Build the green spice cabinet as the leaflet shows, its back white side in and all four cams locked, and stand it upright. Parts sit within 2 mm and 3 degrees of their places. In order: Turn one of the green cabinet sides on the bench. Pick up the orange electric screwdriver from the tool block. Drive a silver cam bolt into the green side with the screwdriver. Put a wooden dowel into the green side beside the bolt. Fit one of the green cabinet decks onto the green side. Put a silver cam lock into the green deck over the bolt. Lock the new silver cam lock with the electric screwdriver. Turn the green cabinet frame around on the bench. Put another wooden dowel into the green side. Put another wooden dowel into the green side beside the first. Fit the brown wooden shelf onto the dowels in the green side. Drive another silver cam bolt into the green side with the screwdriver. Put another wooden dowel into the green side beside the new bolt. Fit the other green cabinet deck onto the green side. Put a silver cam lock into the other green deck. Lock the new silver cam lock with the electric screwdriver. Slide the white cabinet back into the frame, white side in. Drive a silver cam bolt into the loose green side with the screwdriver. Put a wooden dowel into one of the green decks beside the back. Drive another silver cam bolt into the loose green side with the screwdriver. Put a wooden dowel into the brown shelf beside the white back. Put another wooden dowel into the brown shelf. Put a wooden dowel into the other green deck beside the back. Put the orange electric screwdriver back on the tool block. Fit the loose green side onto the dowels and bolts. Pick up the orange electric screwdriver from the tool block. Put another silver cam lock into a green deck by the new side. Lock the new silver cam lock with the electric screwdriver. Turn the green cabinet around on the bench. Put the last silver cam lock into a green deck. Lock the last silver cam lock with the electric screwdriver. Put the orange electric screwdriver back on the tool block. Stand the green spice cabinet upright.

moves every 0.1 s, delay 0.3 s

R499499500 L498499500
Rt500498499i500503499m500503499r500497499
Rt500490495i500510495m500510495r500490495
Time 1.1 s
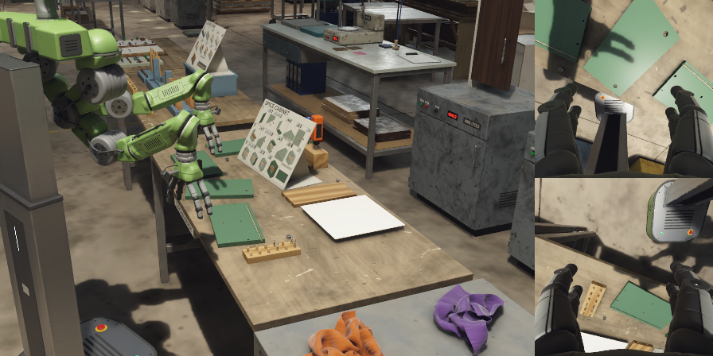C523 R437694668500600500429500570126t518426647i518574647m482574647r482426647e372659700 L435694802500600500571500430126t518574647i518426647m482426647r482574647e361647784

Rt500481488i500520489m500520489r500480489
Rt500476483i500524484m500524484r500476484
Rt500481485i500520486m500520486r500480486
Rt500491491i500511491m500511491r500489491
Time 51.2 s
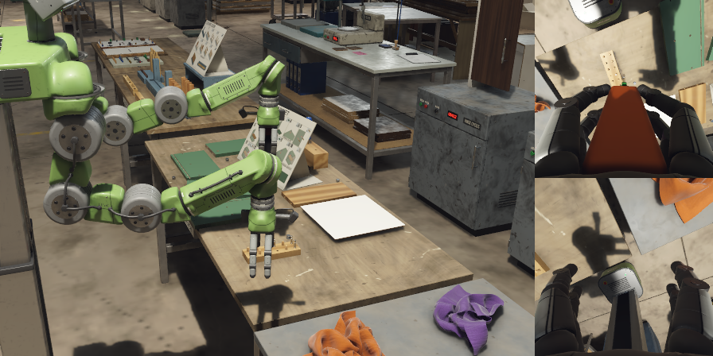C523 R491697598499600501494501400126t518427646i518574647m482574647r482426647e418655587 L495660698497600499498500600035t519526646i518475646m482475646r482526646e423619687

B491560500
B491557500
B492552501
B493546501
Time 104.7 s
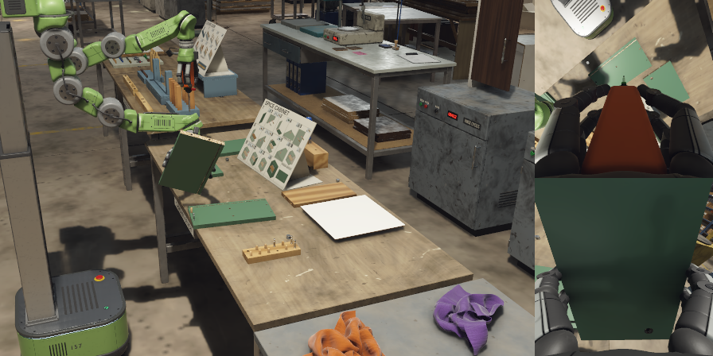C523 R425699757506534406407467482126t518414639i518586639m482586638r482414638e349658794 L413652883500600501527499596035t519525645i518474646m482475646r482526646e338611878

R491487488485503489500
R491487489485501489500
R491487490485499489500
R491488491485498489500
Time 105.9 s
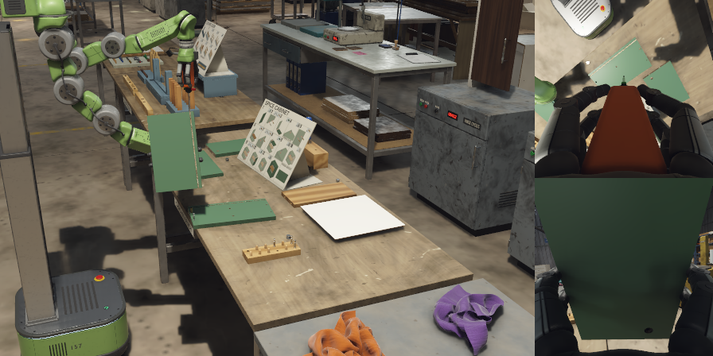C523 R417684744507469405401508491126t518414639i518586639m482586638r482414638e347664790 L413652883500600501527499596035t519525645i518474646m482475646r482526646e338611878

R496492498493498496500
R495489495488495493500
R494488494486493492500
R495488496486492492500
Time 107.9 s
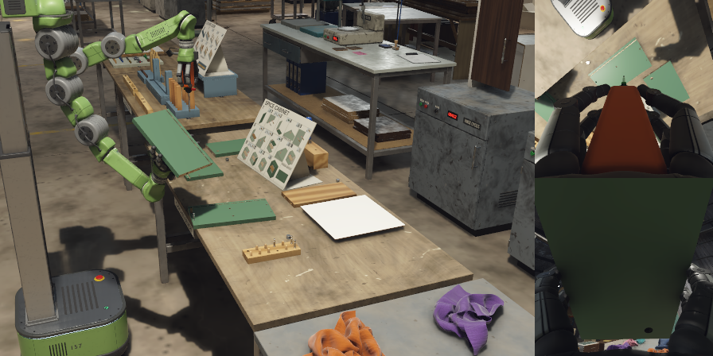C523 R418673744547418467439497421126t518414639i518586639m482586638r482414638e335670777 L413652883500600500527499596035t519525645i518474646m482475646r482526646e338611878

R505506502498486511500e490497497
R505507502498486512500e491496497
R504508502499487513500
R503510501500488513500
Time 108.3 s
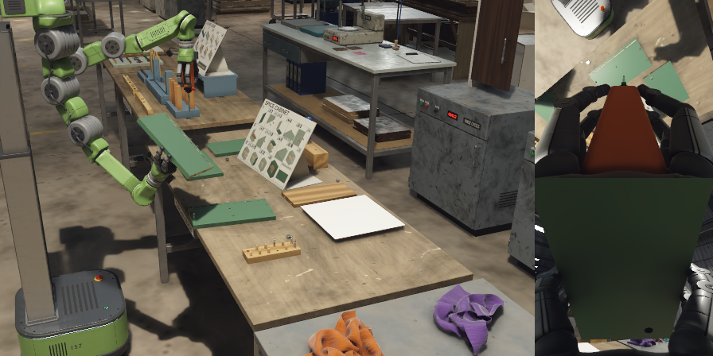C523 R421676746563424486461485409126t518414639i518586639m482586638r482414638e330670776 L413652883500600500527499596035t519525645i518474646m482475646r482526646e338611878

R503510501501489514500
R503510500502489515500
R502511499503491515500
R502512499504492515500
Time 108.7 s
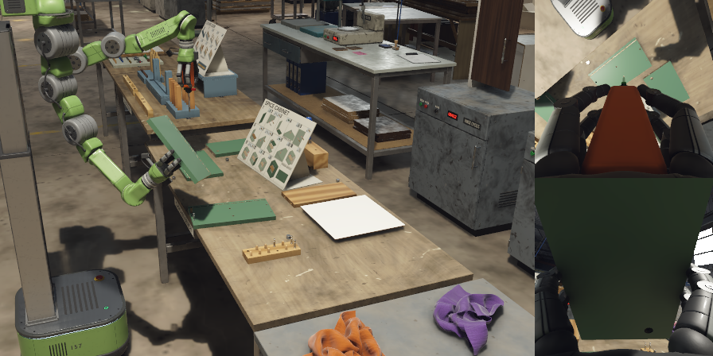C523 R424681747578437501484478404126t518414639i518586639m482586638r482414638e325669775 L413652883500600501527499596035t519525645i518474646m482475646r482526646e338611878

R502514499504492517500
R502514499504493517500
R501514498504494517500
R501514498504494517500
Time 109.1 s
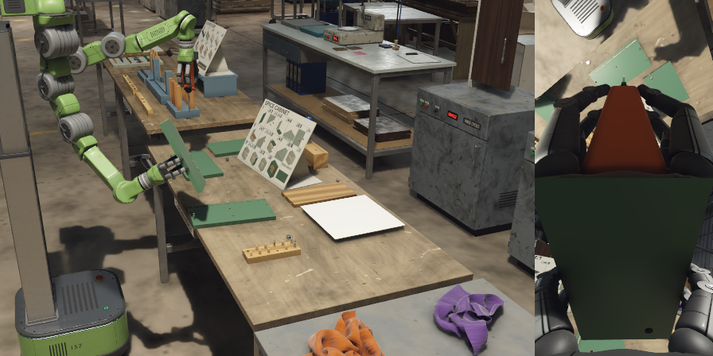C523 R426688747589456511503481402126t518414639i518586639m482586638r482414638e322667776 L413652883500600501527499596035t519525645i518474646m482475646r482526646e338611878

R501513499505494517500
R501512499504494516500
R501509499503496512500
R500505498502498508500
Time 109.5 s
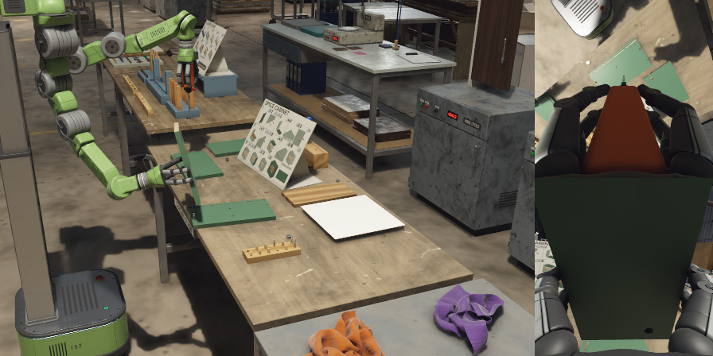C523 R428696746596480519518490402126t518414639i518586639m482586638r482414638e320664776 L413652883500600501527499596035t519525645i518474646m482475646r482526646e338611878

hold
hold
Rt501534510i499451511m499449511r499555511
hold
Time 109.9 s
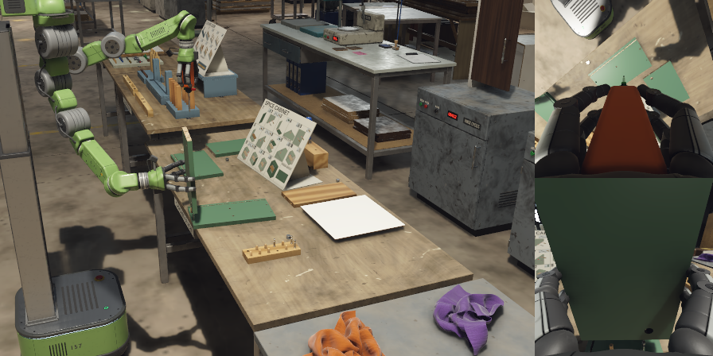C523 R429701745597497525525500403126t518414639i518586639m482586638r482414638e321662775 L413652883500600501527499596035t519525645i518474646m482475646r482526646e338611878

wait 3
R499497501
hold
hold
R498498501
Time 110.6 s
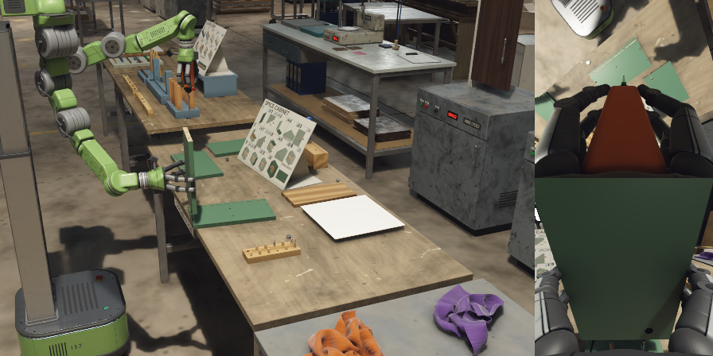C523 R429701745597498525525500403126t519414639i518586639m482586638r482414638e321662775 L413652883500600501527499596035t519525645i518474646m482475646r482526646e338611878

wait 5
R498502501
R498506502500499500500
R498507503500499501500
R499506502
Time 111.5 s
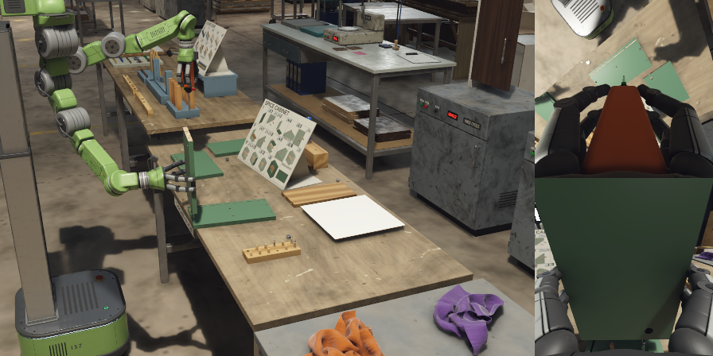C523 R429701745597498525525500403126t519414639i518586639m482586638r482414638e320662775 L413652883500600501527499596035t519525645i518474646m482475646r482526646e338611878

hold
hold
hold
hold
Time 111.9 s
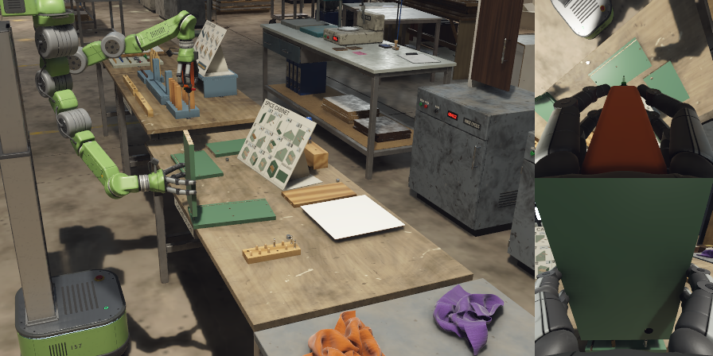C523 R429705746597499526526500403126t519414639i518586639m482586638r482414638e322662774 L413652883500600501527499596035t519525645i518474646m482475646r482526646e338611878

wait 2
R499499501
R499500501
R498501501
R498501500
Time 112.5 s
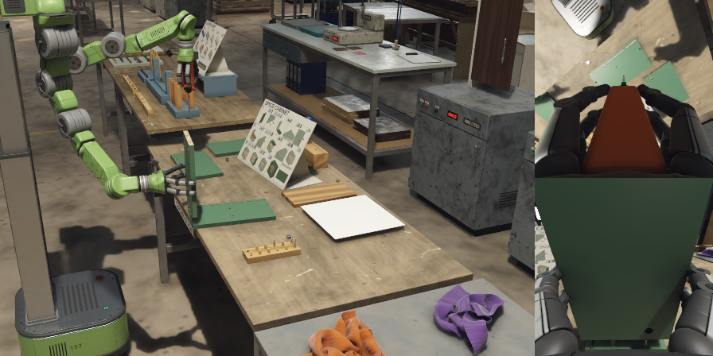C523 R429705746597499526526500403126t519414639i518586639m482586638r482414638e322662774 L413652883500600501527499596035t519525645i518474646m482475646r482526646e338611878

R498501500
R498501500
R499501501
hold
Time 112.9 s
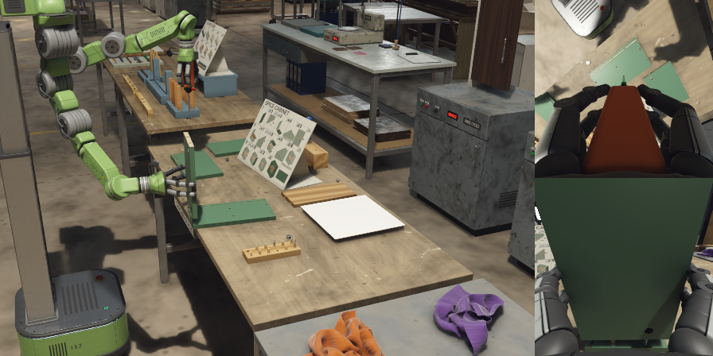C523 R429706746597499526526500403126t519414639i518586639m482586638r482414638e322663774 L413652883500600501527499596035t519525645i518474646m482475646r482526646e338611878

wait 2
R498499500
R498501500
R499502500
R499502501
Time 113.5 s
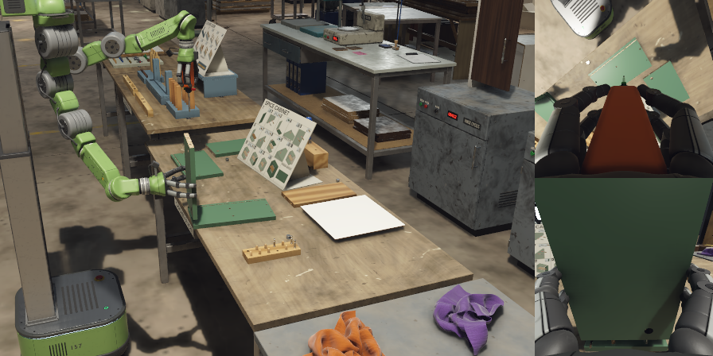C523 R429707746597499526526500403126t519414639i518586639m482586638r482414638e322663773 L413652883500600501527499596035t519525645i518474646m482475646r482526646e338611878

hold
R498500501
hold
hold
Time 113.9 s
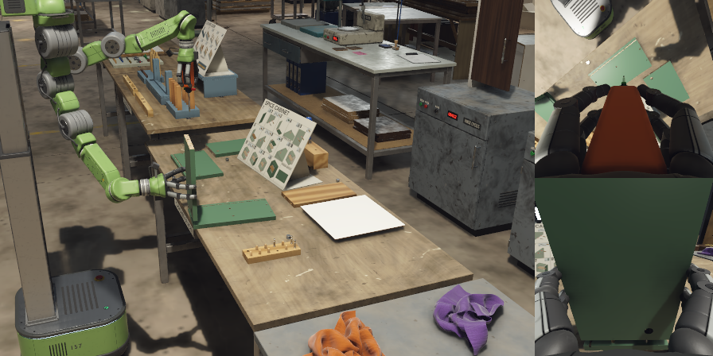C523 R429708746597499526526500403126t519414639i518586639m482586638r482414638e323663773 L413652883500600501527499596035t519525645i518474646m482475646r482526646e338611878

R498501501
R498502501
R499503501
R499503501
hold
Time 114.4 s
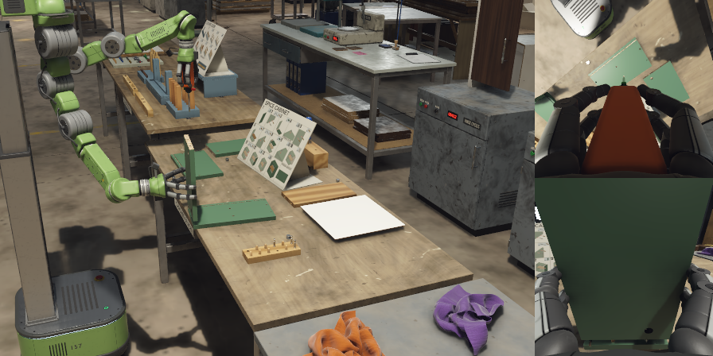C523 R429709746597499526526500403126t519414639i518586639m482586638r482414638e323663772 L413652883500600501527499596035t519525645i518474646m482475646r482526646e338611878

R498502501
hold
hold
R498503501
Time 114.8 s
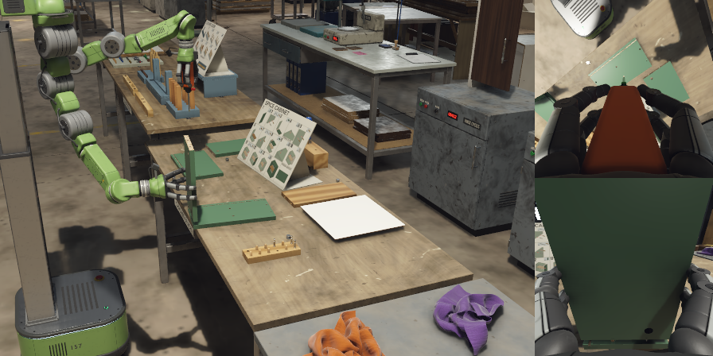C523 R429709746597499526526500403126t519414639i518586639m482586638r482414638e324664772 L412652883500600500527499596035t519525645i518474646m482475646r482526646e338611878

R498504501
R498505501
R498505501
R498505501t499534510i500452511r500556511
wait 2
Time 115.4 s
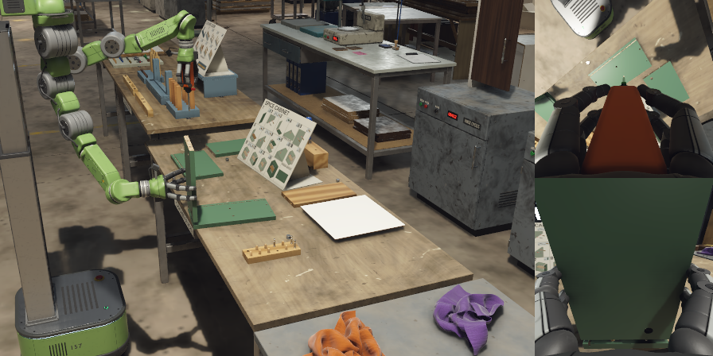C523 R429710746597498526526500403126t519414639i518586639m482586638r482414638e324664772 L412652883500600500527499596035t519525645i518474646m482475646r482526646e338611878

R498503501
Rt499526509i500464511m500462511r500542512
Rt500508504i500488506m500488506r500514507
Rt500499500i500501500m500501500r500499500
Rt500499499i500501499m500501499r500499499
Rt500499499i500501499m500501499r500499499
Rt500499499i500501499m500501499r500499499
R499499501t500494495i500505497m500506497r500494497
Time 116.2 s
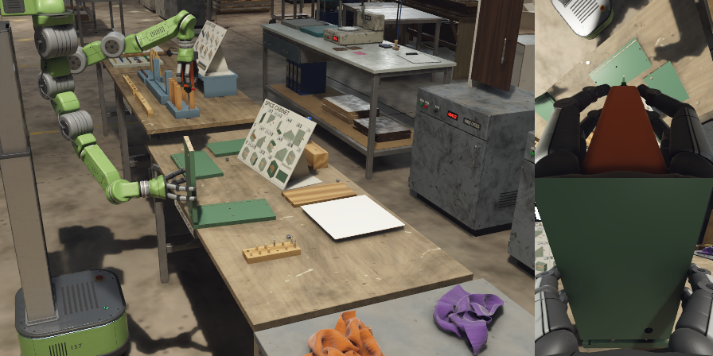C523 R429710746597499525525500403126t519412638i518588638m482588638r482411637e324664772 L412652883500600500527499596035t519525645i518474646m482475646r482526646e338611878

Rt500490491i500511493m500512493r500489493
Rt500493494i500508495m500509495r500491495
Ri500503498m500503498r500497498
R497499500m500498501r500501501
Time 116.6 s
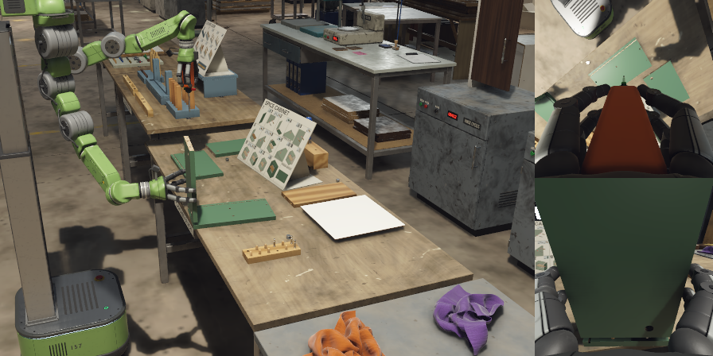C523 R429711746597499526526500403126t519408635i518592635m482592635r482408635e324664772 L413652883500600501527499596035t519525645i518474646m482475646r482526646e338611878

R492499498t499500501m500498501r500502501
R485499497
R475499494
R468499492t500501500
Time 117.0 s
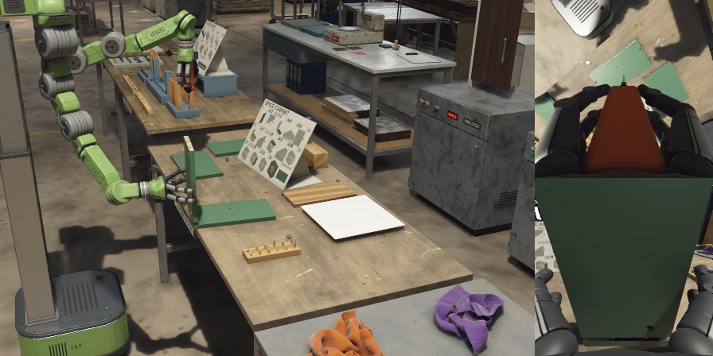C523 R428711746597499526526500403126t519403630i518597632m482597632r482402632e324664772 L413652883500600501527499596035t519525645i518474646m482475646r482526646e338611878

R472499494
R481499496
R490500498
hold
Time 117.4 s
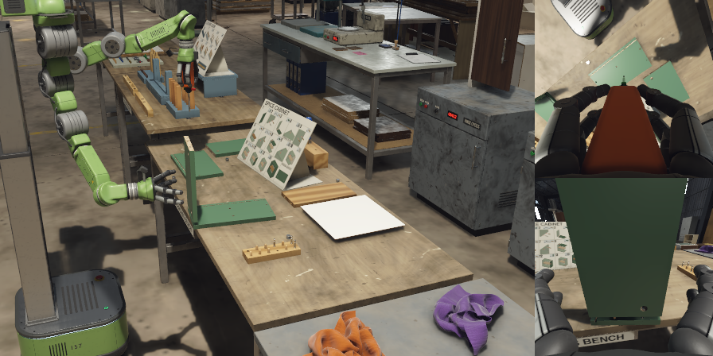C523 R418711743597499526526500403126t518404631i518597632m482597632r482403632e319664774 L413652883500600501527499596035t519525645i518474646m482475646r482526646e338611878

R499499500
hold
hold
Lt499469485r500457478
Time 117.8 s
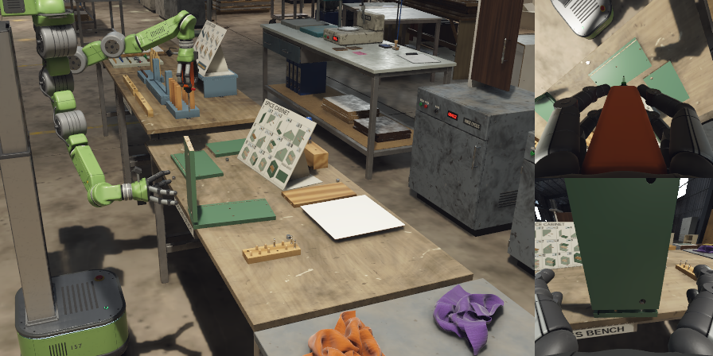C523 R415711743597499526526500403126t518404631i518597632m482597632r482403632e318664775 L413652883500600501527499596035t519525645i518474646m482475646r482526646e338611878

R498495498500501498500t500504504i500494504m500494503r500506504
R499487494501502495500t500510508i500488508m500489507r500512508
R499474486502503491500t500511509i500488508m500488508r500512508
R498459477503506485500t500511508i500491506m500489508r500509506
R497449471505508480500t500510507i500489507m500488508r500511507
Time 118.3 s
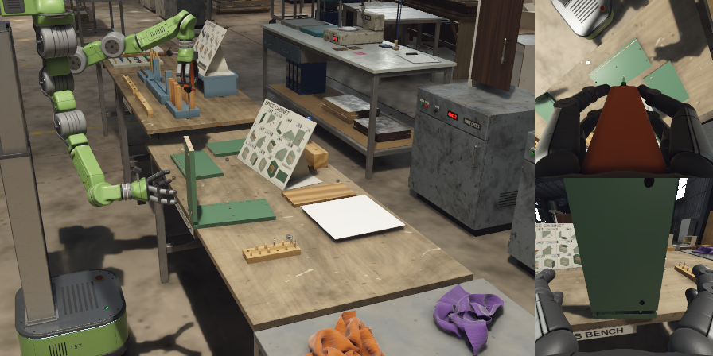C523 R414710742597497525525500403126t518406633i518594634m482594634r482406634e318664775 L412652883500600501527499596035t519525645i518474646m482475646r482526646e338611878

R497446469505508479500t500511507i500488507m500487507r500513507
R498445469504508479500t500509504i500487505m500486504r500513505
R498445469505508479500t500508502i500487503m500487502r500513503
R496446469505508479500t500507501i500489501m500489501r500511501
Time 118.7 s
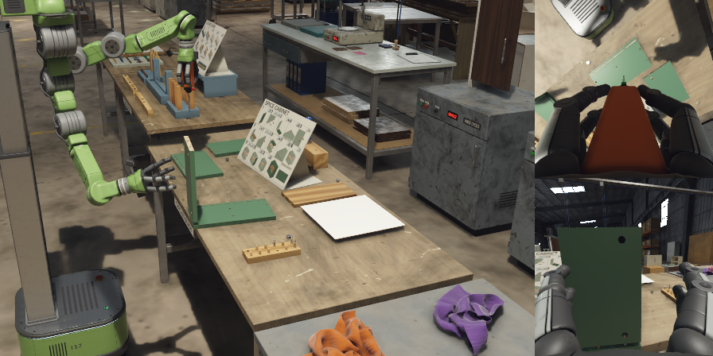C523 R414691731595473515516501401126t518420643i518581643m482580644r482419643e318664774 L413652883500600501527499596035t519525645i518474646m482475646r482526646e338611878

R494446468505509478500i500488500m500488500r500512500
R488449469506509477500t500504500i500489500m500489500r500511500
R481453469506509476500t500507500i500496500m500496500r500504500
R474455468506510476500t500510500i500496500m500497500r500504500
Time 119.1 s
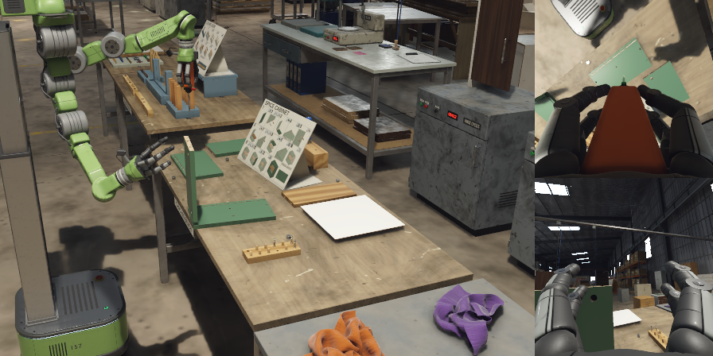C523 R413666716583444502505504400118t518431647i518565647m482564647r482435647e321663770 L413652883500600501527499596035t519525645i518474646m482475646r482526646e338611878

R468457468507510476500t500510500
R465459468507510475500t500501500i500493500m500492500r500507500
R465459468507510474500t500512501i500475499m500475499r500525499
R465461468508510474500t500501500i500500499m500501500r500500499
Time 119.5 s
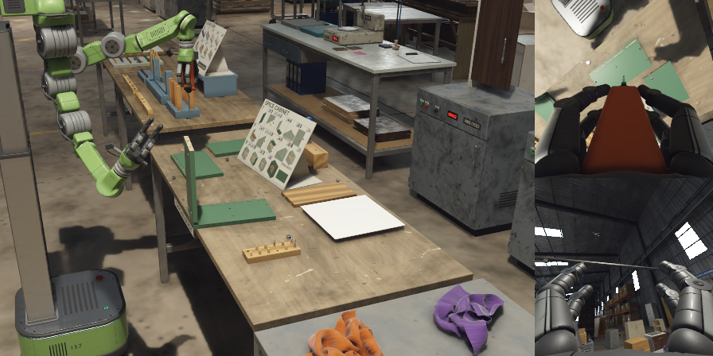C523 R404645701558420486494513401101t518441647i518557647m482556647r482443647e325662766 L413652883500600501527499596035t519525645i518474646m482475646r482526646e338611878

R463466469509511474500t500509499i500493500m500494500r500507500
R460475470510511473500t500497499i500512500m500513500r500488500
R458485472511511473500i500508500m500508499r500492500
R457491474511511473500
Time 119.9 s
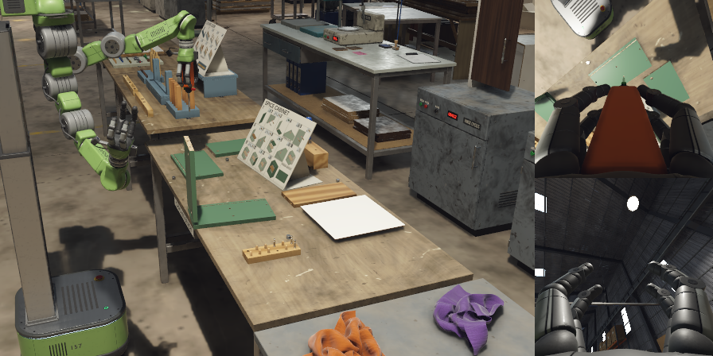C523 R387628686521407470487528405082t518448648i518545647m482545647r482455647e328660762 L413652883500600501527499596035t519525645i518474646m482475646r482526646e338611878

R456495475512510472500
R458499477513509472500
R462503479513509473500
R467509482514509473500
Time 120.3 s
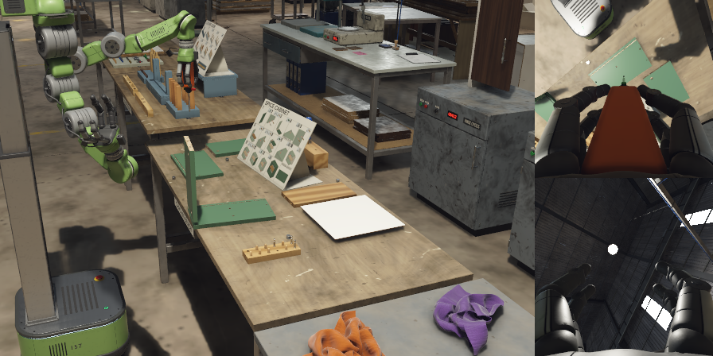C523 R368622674478413456487547413092t518446647i518554647m482554647r482446647e333657758 L413652883500600501527499596035t519525645i518474646m482475646r482526646e338611878

R472514484515508473500
R478520487516507473500
R482525490517506474500
R487527493517505474500
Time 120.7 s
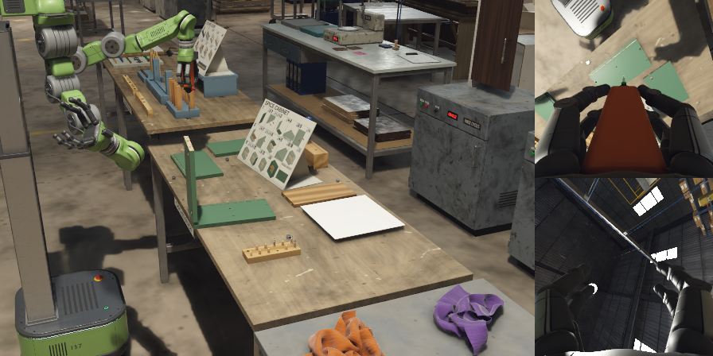C523 R352626664441440446500566425093t518446647i518554647m482554646r482446647e337653755 L413652883500600501527499596035t519525645i518474646m482475646r482526646e338611878

R492528496517505474500
R497526498517504475500
R502524500517502477500
R507522503516501479500
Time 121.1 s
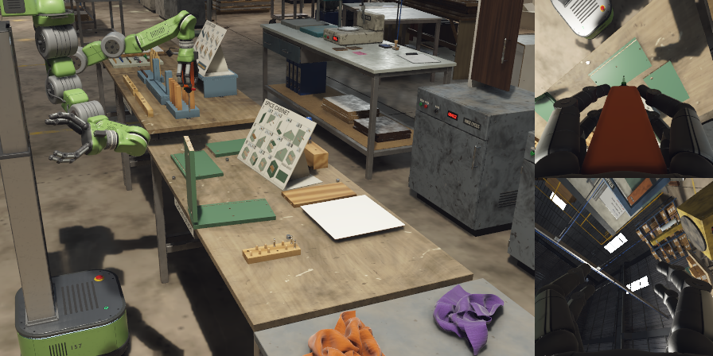C523 R345639660420481443523578442093t518446647i518554647m482555646r482446647e341649752 L413652883500600501527499596035t519525645i518474646m482475646r482526646e338611878

R512522506516501480500
R517522508516500479500
R522524510518499477500
R527523512519498476500
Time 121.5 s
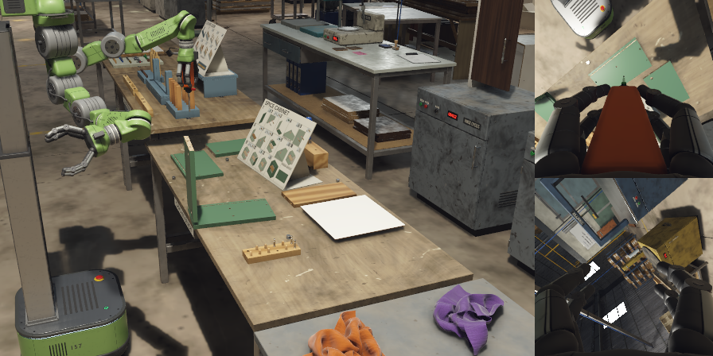C523 R347651660419522446548579461093t518446647i518554647m482555646r482446647e344644750 L413652883500600501527499596035t519525645i518474646m482475646r482526646e338611878

R530519515519497476500
R534514520520496477500
R538506524520494477500
R542500528520493476500
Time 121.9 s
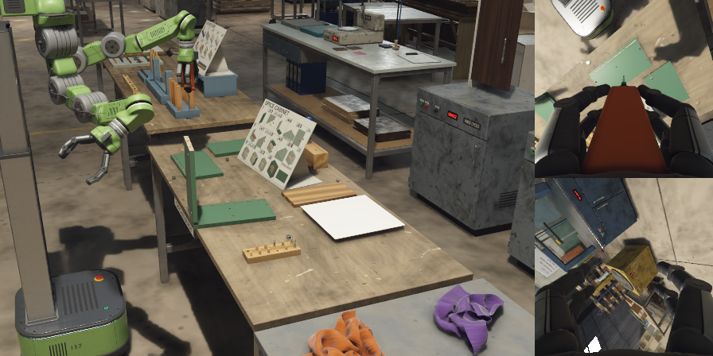C523 R359663665434561456573566482093t518446647i518554647m482555646r482446647e347640747 L413652883500600501527499596035t519525645i518474646m482475646r482526646e338611878

R545495531519492476500
R547493532519491477500
R548493532520491478500
R540494527517493481500
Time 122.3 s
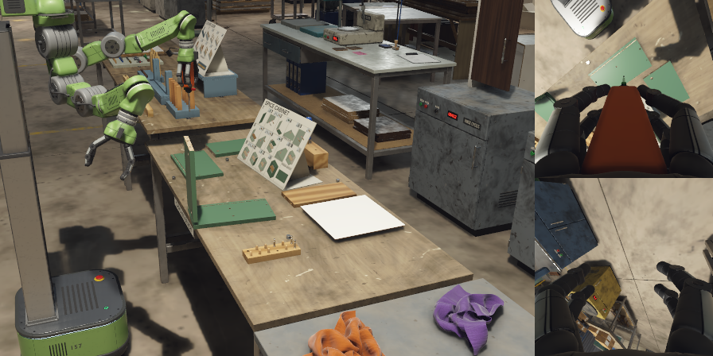C523 R378666676465590474592538506093t518446647i518554647m482555646r482446647e348634745 L413652883500600501527499596035t519525645i518474646m482475646r482526646e338611878

R526496518512495486500
R512497510506497492500
R503498504
R499499501501500499500
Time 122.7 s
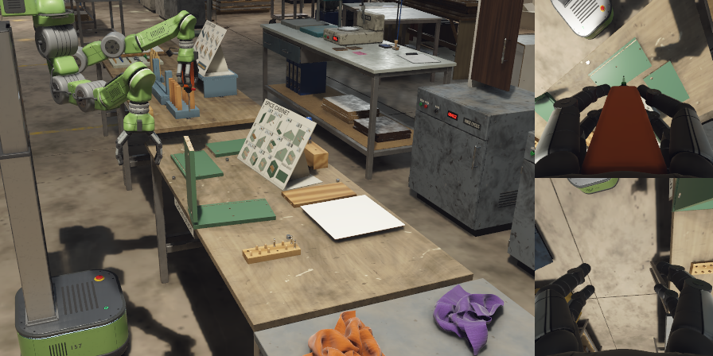C523 R399664690495600497597506523093t518446647i518554647m482555646r482446647e351629743 L413652883500600501527499596035t519525645i518474646m482475646r482526646e338611878

Re495482503
Re495481505
Re495482505
Re495482505
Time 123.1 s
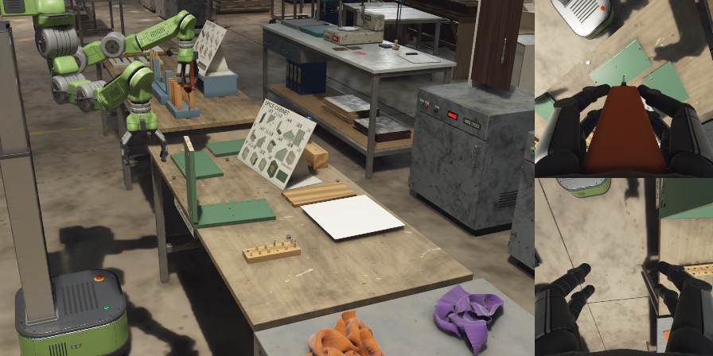C523 R402664691500600500597500525093t518446647i518554647m482555646r482446647e351629743 L413652883500600501527499596035t519525645i518474646m482475646r482526646e338611878

R497499500
hold
Re495483505
R498499501
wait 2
B505504500
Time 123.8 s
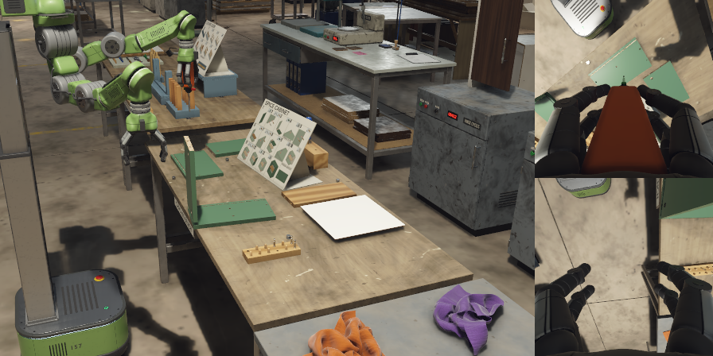C523 R401664691500600500597500525093t518446647i518554647m482555646r482446647e351629742 L413652883500600501527499596035t519525645i518474646m482475646r482526646e338611878

B513512500
B522522500
B530530500
B536536501
R501498507499500500500 B541541501
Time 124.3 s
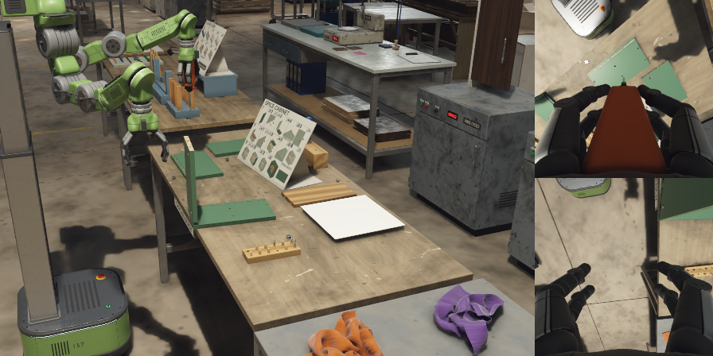C523 R403665694500600501597500525093t518446647i518554647m482555646r482446647e352629746 L414651886501600501527499596035t519525645i518474646m482475646r482526646e339611881

R499499502 B544543500
B545544500
B543542500
B540539500
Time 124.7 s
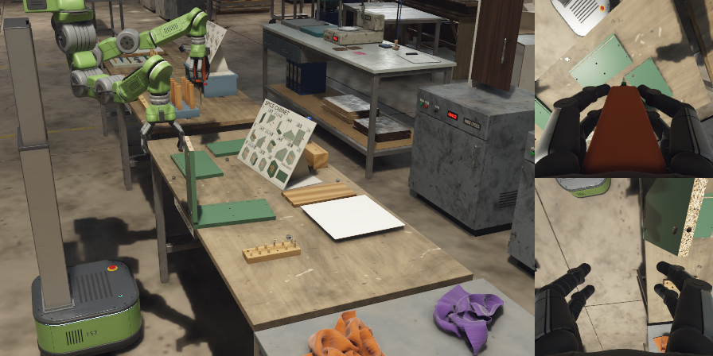C523 R413664718500600500597500525093t518446647i518554647m482555646r482446647e361629766 L424652910500600500527500596035t519525645i518474646m482475646r482526646e348611902

B536535500
B529529501
B521521501
B513512500
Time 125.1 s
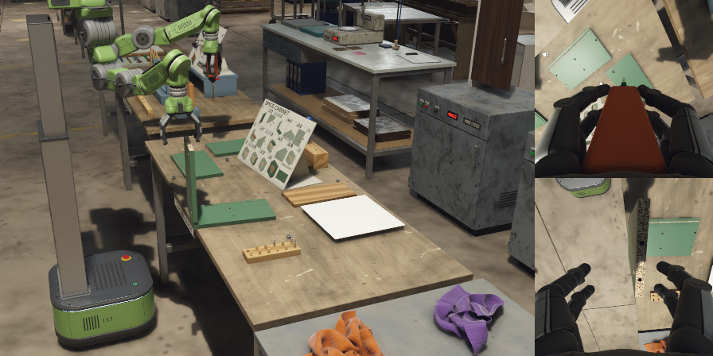C523 R424664741500600500597500525093t518446647i518554647m482555646r482446647e372629789 L435652933500600500527500596035t519525645i518474646m482475646r482526646e359611925

hold
hold
hold
hold
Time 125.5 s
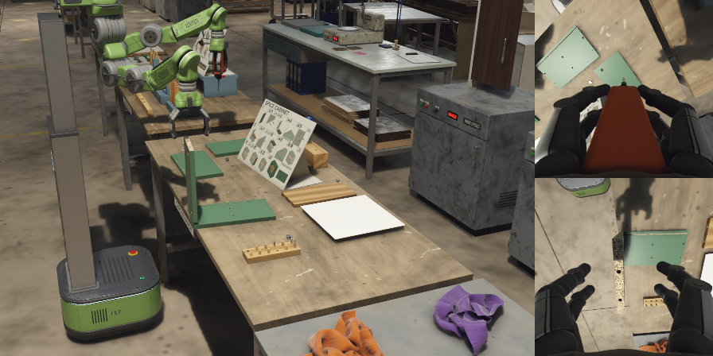C523 R429664753500600500597500525093t518446647i518554647m482555646r482446647e378629802 L440652945500600500527500596035t519525645i518474646m482475646r482526646e365611938

hold
hold
hold
hold
